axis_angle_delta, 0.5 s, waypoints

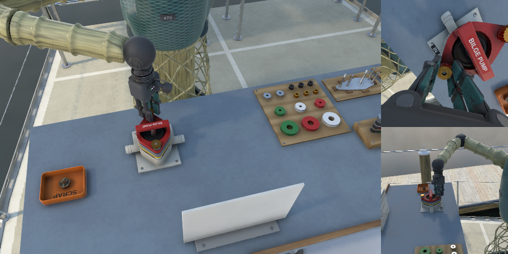R 629 -86 120, 0 0 -100, 75 -66 0, 25. Base. Camera 1305 -17 879, -62 6 -78, 10 100 0

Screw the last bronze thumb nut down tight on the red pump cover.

position: -0.1 0.1 0.0; rotation: 0.00 0.00 -1.00 31.8; gripper: 0.0
base: 0.0 0.0 0.0
